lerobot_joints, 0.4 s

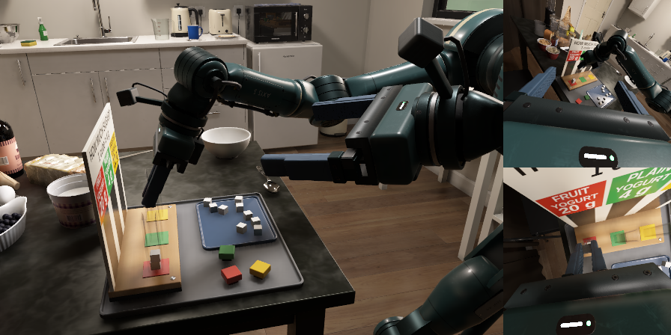R joints 74 4 -48 55 -142 87 29, 680 -63 165, 44 5 -89, 11 -99 0, 15. L joints 35 35 -14 133 -128 66 25, 481 116 316, 74 -63 -22, -60 -78 20, 110. Torso joints 308. Base. Camera 572 501 454, -9 -91 -40, -99 10 -2
{"right_j1.pos": 73.7, "right_j2.pos": 4.0, "right_j3.pos": -48.5, "right_j4.pos": 55.0, "right_j5.pos": -142.2, "right_j6.pos": 87.4, "right_j7.pos": 29.3, "right_grip.pos": 14, "left_j1.pos": 34.5, "left_j2.pos": 35.0, "left_j3.pos": -14.0, "left_j4.pos": 133.3, "left_j5.pos": -128.0, "left_j6.pos": 66.3, "left_j7.pos": 24.6, "left_grip.pos": 100, "t1.pos": 308.0, "forward.pos": 0.0, "left.pos": 0.0, "turn_left.pos": 0.0}

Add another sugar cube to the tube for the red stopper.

{"right_j1.pos": 73.9, "right_j2.pos": 3.0, "right_j3.pos": -48.7, "right_j4.pos": 52.6, "right_j5.pos": -142.4, "right_j6.pos": 85.9, "right_j7.pos": 28.7, "right_grip.pos": 12, "left_j1.pos": 34.5, "left_j2.pos": 35.0, "left_j3.pos": -13.9, "left_j4.pos": 133.3, "left_j5.pos": -127.9, "left_j6.pos": 66.2, "left_j7.pos": 24.5, "left_grip.pos": 100, "t1.pos": 308.0, "forward.pos": 0.0, "left.pos": 0.0, "turn_left.pos": 0.0}
